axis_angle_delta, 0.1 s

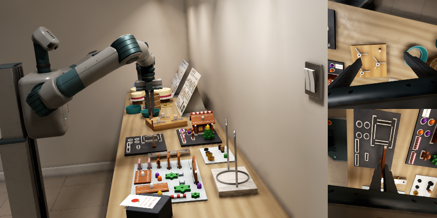R 544 -24 190, 0 -1 -100, 100 -7 0, 7. L 553 451 225, 0 0 -100, -28 96 0, 128. Base. Camera 411 -1873 643, 10 97 -23, 99 -13 -8

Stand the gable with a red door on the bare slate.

right position: -2.6 5.7 -1.6; rotation: 0.57 -0.29 0.77 0.7; gripper: 0.7
left position: 0.0 0.0 0.0
base: 0.0 0.0 0.0
